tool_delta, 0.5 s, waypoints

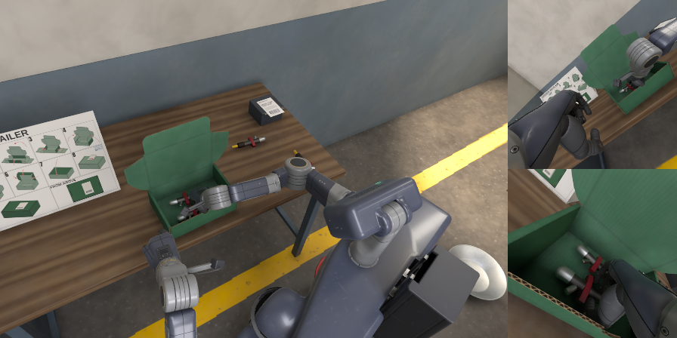R -101 1081 723, 0 100 0, -55 0 83, 17, tips 17 25 107, 17 69 108, 6 44 74, -10 40 66, -22 39 59. L -150 877 447, -15 94 31, 42 34 -84, 17, tips 17 -25 106, 17 -69 107, 6 -44 74, -10 -40 66, -21 -39 59. Base. Camera 1085, 7 75 65, 100 -9 0

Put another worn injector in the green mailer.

R493498416500500500501t500500500i500500500m500500500r500500500l501499501 L500500500500500500501t500500500i500500500m500500500r500500500l500500500 B500500500
